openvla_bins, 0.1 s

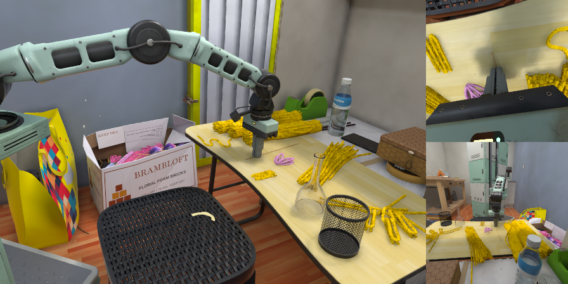R 138 35 1014, -3 90 43, -54 -38 75, 2. Camera 956, 3 -90 -43

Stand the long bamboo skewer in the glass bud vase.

128 116 122 128 128 128 0
